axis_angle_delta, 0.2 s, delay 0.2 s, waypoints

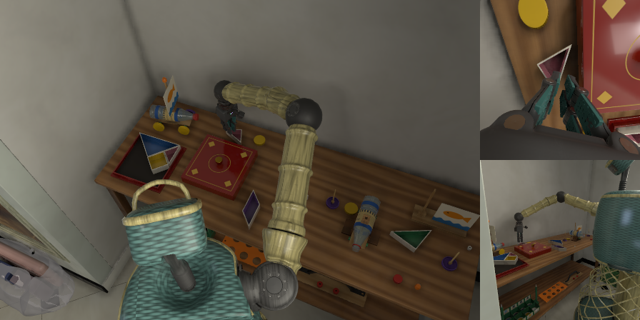R 894 -108 817, -1 1 -100, -61 79 1, 12. Camera -337 -193 2309, 57 3 -82, -6 -100 -8

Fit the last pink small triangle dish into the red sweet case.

position: -1.3 -0.9 -0.9; rotation: -0.40 -0.07 -0.91 0.7
